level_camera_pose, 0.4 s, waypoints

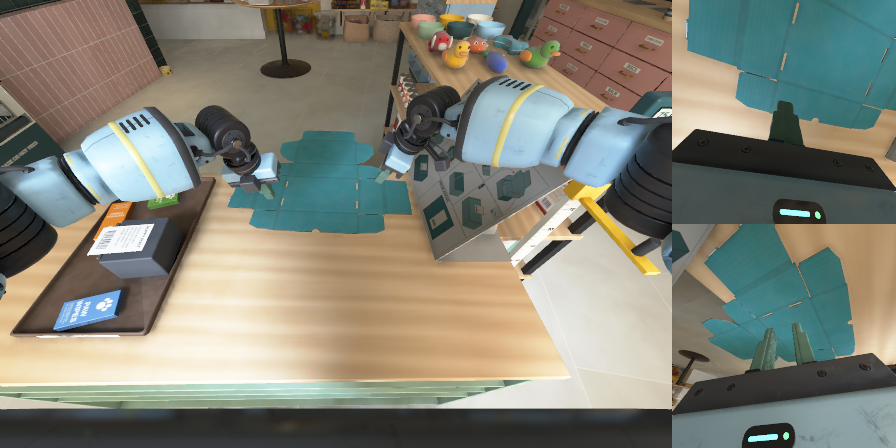R 115 405 500, -28 91 30, -35 19 -92, 24. L -167 436 460, 15 95 26, 99 -15 -1, 0. Base. Head 0 50. Camera 539, 0 77 64, 100 0 0
R529601375472591530465519408024 L458609365515595526599485499000 B500500500 E500500

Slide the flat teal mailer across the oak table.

R512620374479593530493529405024 L463620376519593531598480498000 E501500
